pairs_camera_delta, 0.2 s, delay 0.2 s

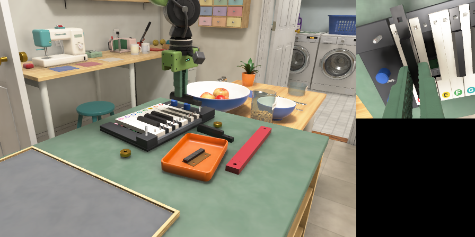R 7 -62 797, 0 93 37, -64 29 -71, 10. Camera 1158, 1 -93 -37

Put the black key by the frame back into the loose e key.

position x=-30 y=+23 z=+2 rotation rx=-0.1 ry=-0.2 rz=+0.5 grip=-10
